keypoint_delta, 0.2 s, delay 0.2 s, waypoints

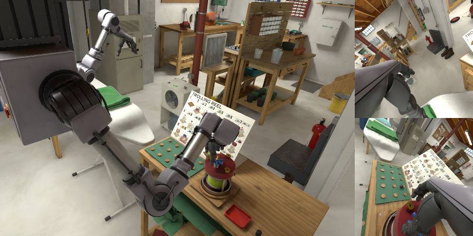R 185 627 766, 0 100 0, -3 0 100, 65, tips 14 5 124, 24 85 126, 5 85 125, -11 40 66, -27 38 59. L -271 390 1379, 0 100 0, -73 0 -68, 96, tips 15 12 123, 26 -105 124, 5 -106 125, -16 -106 122, -40 -102 103. Base. Camera 805, 4 51 86, 100 -7 0

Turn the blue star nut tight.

R500500500499500505500500496t500492501i501512501m500472481r500500500l500500500 L500500500t500500500 B500500500
